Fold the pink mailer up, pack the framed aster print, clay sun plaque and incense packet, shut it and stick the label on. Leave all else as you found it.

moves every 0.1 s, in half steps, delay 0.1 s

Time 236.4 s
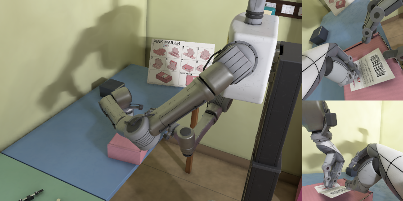C531 R499727586426553542489429570035t514525634i525576635m507576636r489577631e591710615 L476740590499599486490485402000t518456633i526451633m506452631r489445631e495675492

R510486513499498498500t499497500i500504500m500504500r500503500 L505512491t503484493i499502499m500498501
R523464536498496496500t499496500i500505500m500505500r500505500 L503490492t507466483i497511494m499505497
R530452555500492491500t500497500i500503500m500503500r500503500e546506565 L515478491t509458476i495518490m500509495
R528454564503484483500t499496500i500504500m500504500r500504500 L534476488i496522488
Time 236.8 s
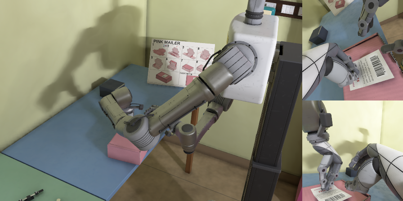C531 R501724589426554540486430570040t514523634i525579635m507579636r489580631e594711620 L477739589499599485490485402000t518455632i523446635m505449633r489445631e495675491

R524462566503478479500t499493500i500506500m500506500r500506500 L547488487t508464478i499526487m500506496
R516470563502474477500t499491500i500508500m500509500r500509500 L543500489
R511476561502474477500i500506500 L530512493t506473484i496522489m500502498
R507478558504476476500r500503500e516476592 L512522497t504482490i497518492m501497502
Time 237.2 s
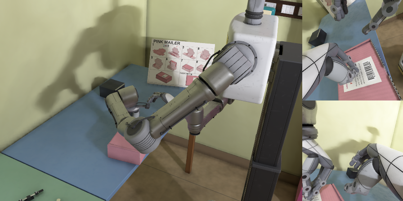C531 R506716603431566530464433565054t513516634i525586635m507586636r489587631e603710639 L485737586498599485490485402000t519449631i525443636m505456629r489445631e497675487

R507478558504476476500 L504528500t502490494i499513495m501495504
R507476558502476477500 L502526499t500498498i497506498m501494504
R508476560502476477500 L501524497t498509502i497497502m501494504
R506478561502474475500e506454594 Lt498508501i499496502m501493503
